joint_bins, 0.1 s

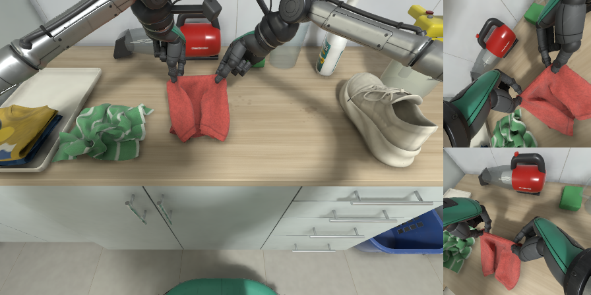R joints 89 32 -81 78 97 -56 54, 586 8 980, -36 62 -70, 93 13 -35, 0, tips 15 38 123, 17 54 124, 7 45 63, -10 43 56, -22 42 51. L joints 81 31 -64 89 53 -92 40, 584 115 982, -18 13 -98, -98 10 19, 0, tips 14 -42 122, 23 -53 124, 7 -45 63, -10 -43 56, -22 -41 51. Torso joints 248. Base. Head 0 46. Camera 132 0 1292, 60 0 -80, 0 -100 0

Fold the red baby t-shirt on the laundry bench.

128 132 129 135 126 130 131 0 128 128 128 128 128 128 128 128 128 128 128 128 128 128 128 129 130 128 133 126 126 131 0 128 128 128 128 128 128 128 128 128 128 128 128 128 128 128 128 128 128 128 128 128
